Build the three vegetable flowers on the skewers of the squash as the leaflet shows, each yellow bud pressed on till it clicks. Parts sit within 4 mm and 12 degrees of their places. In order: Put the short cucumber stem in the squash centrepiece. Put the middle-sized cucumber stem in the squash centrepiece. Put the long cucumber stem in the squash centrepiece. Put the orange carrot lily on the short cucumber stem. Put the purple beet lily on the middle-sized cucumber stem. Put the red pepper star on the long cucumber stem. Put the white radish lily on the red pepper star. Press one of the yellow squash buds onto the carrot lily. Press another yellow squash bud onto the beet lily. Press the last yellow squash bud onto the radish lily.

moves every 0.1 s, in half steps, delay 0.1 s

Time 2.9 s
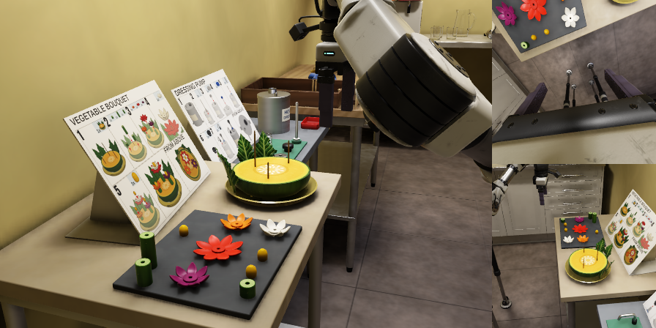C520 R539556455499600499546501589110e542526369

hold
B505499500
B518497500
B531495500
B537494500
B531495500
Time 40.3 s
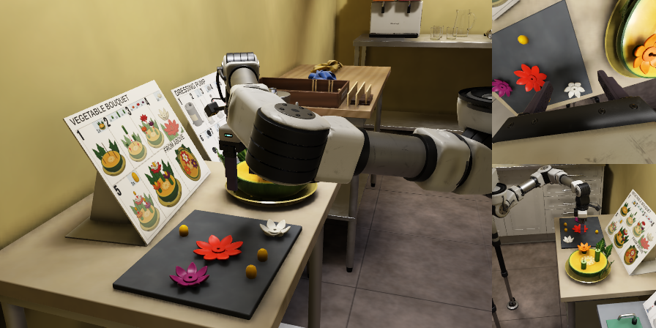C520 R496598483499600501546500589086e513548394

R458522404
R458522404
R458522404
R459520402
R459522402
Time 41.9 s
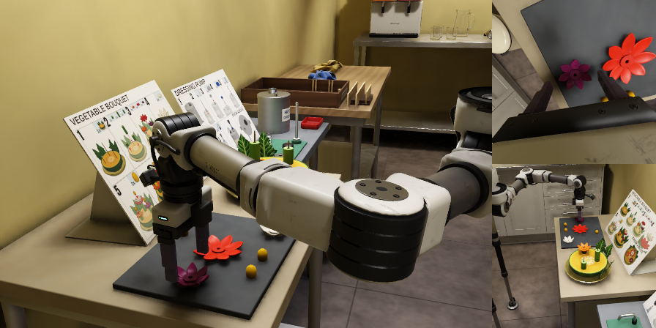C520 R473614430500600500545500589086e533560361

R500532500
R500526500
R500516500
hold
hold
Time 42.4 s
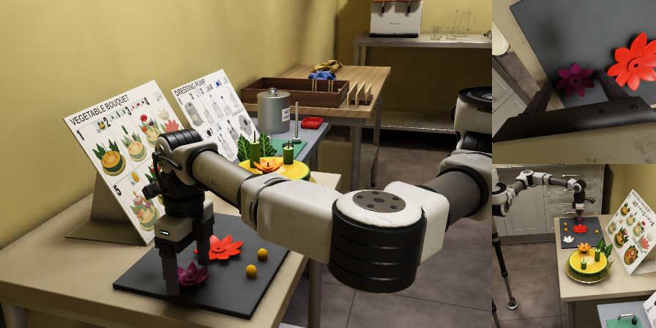C520 R473621430499600500546500589086e533563361

hold
R500500500500500500460
R500500500500500500460
R500500500500500500460
R500500500500500500460
R500500500500500500460
R500500500500500500490
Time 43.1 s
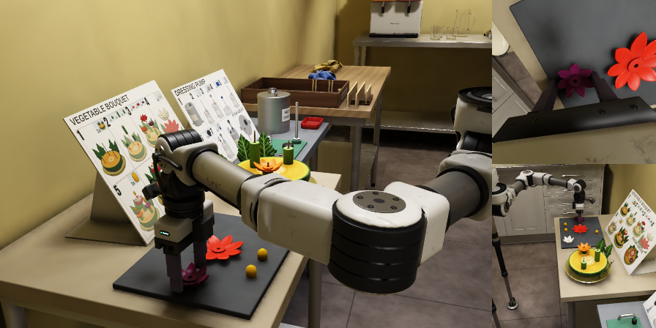C520 R473621430499600500546500589063e533563361

R503484505500500500490
R507452514500500500490
R516438537500504500490
R530446566500508500500
R539462589498512500500
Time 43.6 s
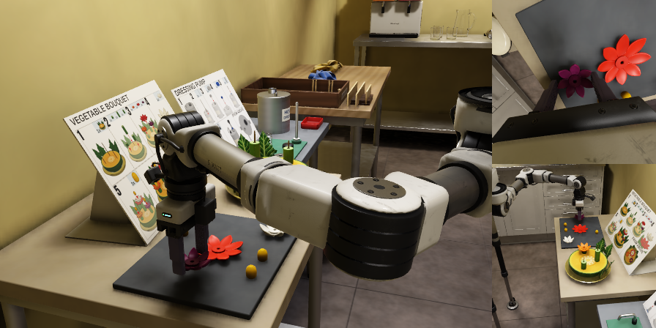C520 R475612434499600500547500588062e532559362

R543472598498514500500
R547478601500512498500
R545478600502512498500
R545478600500512500500
R545478600500512500500
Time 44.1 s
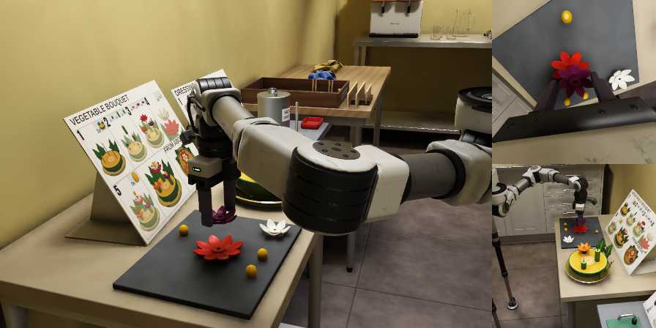C520 R487604460499600500557500582062e521553376

R545478600500512500500
R545478600502512500500
R545478600502512500500
R545478600500512500500
R545478600500512500500
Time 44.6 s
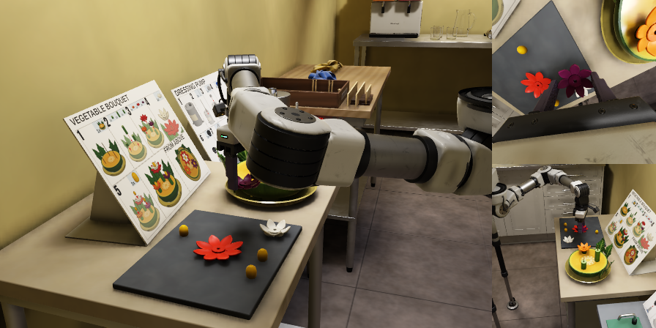C520 R499598487499600500565501576062e512548398

R545478598500512500500
R545478598502512500500
R545478600502512500500
R545478600500512500500
R545478600500512500500
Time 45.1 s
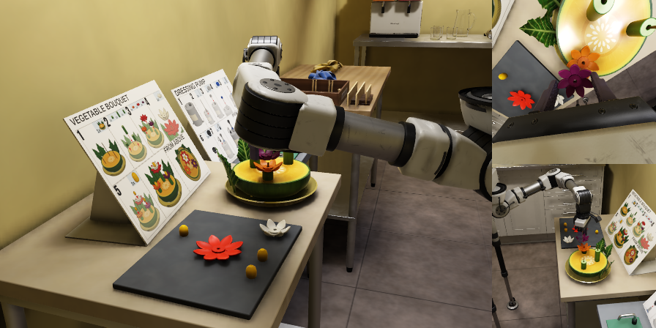C520 R512591518499600500574501567062e509543430

R545478600502512500500
R545478600502512500500
R538490587502510500500
R527508562502506502500
R515514534502504500500
